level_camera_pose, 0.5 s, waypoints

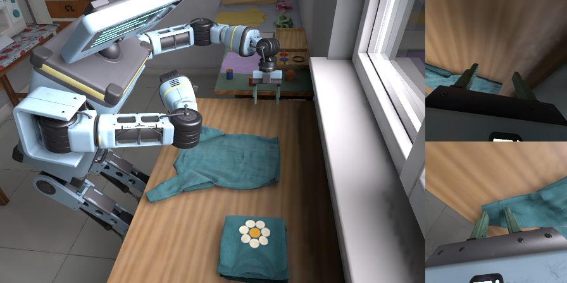R -168 782 1100, 11 99 11, 72 0 -70, 35. L 170 713 1121, -4 94 -34, 98 -2 -18, 75. Base. Camera 798, -4 63 78, 100 6 0
R458696525511599511572500430035 L542678530496594466598498482075 B500500500

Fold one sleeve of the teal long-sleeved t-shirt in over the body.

R459696524511599511572500430019
